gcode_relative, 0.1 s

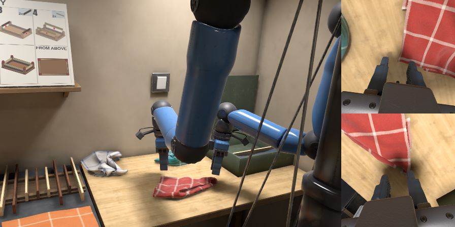R 380 -49 68, -1 11 -99, 87 -50 -6, 33. L 498 109 62, 0 -10 -99, -87 50 -5, 36. Base. Camera -424 577 549, 85 -45 -26, -45 -89 5

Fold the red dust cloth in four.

T2 G91 G1 X-1.1 Y-0.6 Z-2.1 A0.5 B0.0 C0.0 S35.8
